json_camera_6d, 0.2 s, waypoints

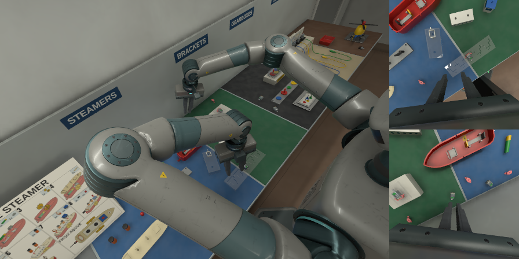R -38 -99 1002, -10 55 83, -98 11 -18, 13. L 154 154 743, 14 65 74, 94 -31 10, 44. Base. Camera 786, -11 -64 -76
{"right": {"position": [-0.038, -0.099, 1.002], "rotation": [0.192, 0.828, -0.527, -0.977, 0.109, -0.185], "gripper": 0.013}, "left": {"position": [0.154, 0.154, 0.743], "rotation": [-0.297, -0.690, 0.660, 0.945, -0.313, 0.098], "gripper": 0.044}, "base": [0.000, 0.000, 0.000]}

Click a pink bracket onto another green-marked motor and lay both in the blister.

{"right": {"position": [-0.037, -0.087, 1.028], "rotation": [0.192, 0.831, -0.523, -0.976, 0.107, -0.187], "gripper": 0.013}, "left": {"position": [0.075, 0.199, 0.716], "rotation": [0.112, -0.762, 0.638, 0.987, 0.010, -0.162], "gripper": 0.044}, "base": [0.000, 0.000, 0.000]}
